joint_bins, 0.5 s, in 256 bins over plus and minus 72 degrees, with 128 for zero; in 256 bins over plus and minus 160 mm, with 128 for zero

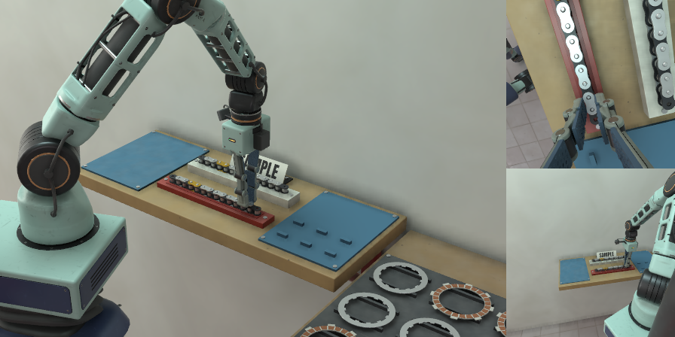R joints 64 34 35 113 -29 42 -79, 395 -258 935, 0 0 -100, 92 -38 0, 16. Torso joints 398. Base. Camera -1154 -693 1846, 85 23 -47, 26 -97 0

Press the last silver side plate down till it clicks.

128 128 128 128 128 128 128 56 128 128 128 128
